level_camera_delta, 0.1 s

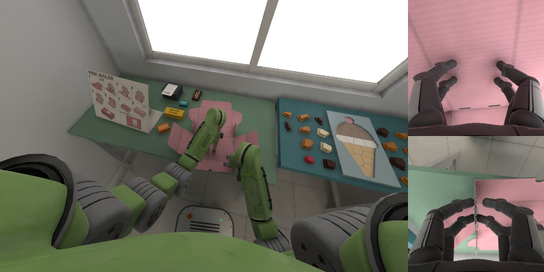R 162 698 274, 3 97 26, -99 0 12, 12, tips 18 -9 137, 18 19 136, -18 6 141, -18 -8 142. L 53 742 406, 0 100 0, 27 0 96, 72, tips 19 45 147, 18 -43 147, -18 -46 147, -18 46 147. Base. Head 6 58. Camera 1560, 0 85 53, 100 0 0

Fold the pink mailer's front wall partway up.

R501502503500500500488t500513499i500494502m500489495r500513493 L498515498499501500485t500500500i500507501m500503500r500493500 B500500500
